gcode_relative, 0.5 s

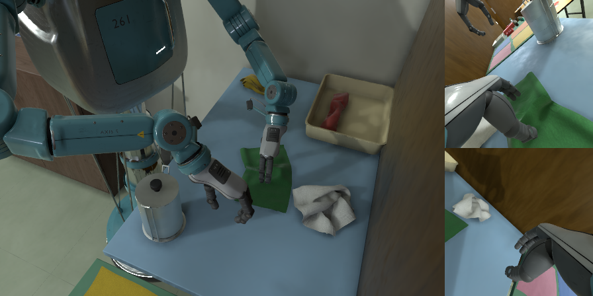R 531 -160 992, 0 0 -100, 97 25 0, 41, tips 15 19 124, 21 75 125, 4 75 125. L 456 115 835, 1 -1 -100, -48 88 -2, 74, tips 15 -2 124, 21 -92 125, 4 -92 125. Base. Camera 791 -495 1582, -45 55 -70, 77 63 0

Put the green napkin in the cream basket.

T1 G91 G1 X0.0 Y0.0 Z0.0 A0.0 B0.0 C0.0 S40.9
T2 G91 G1 X0.7 Y-0.2 Z-12.3 A0.0 B0.0 C0.0 S75.0
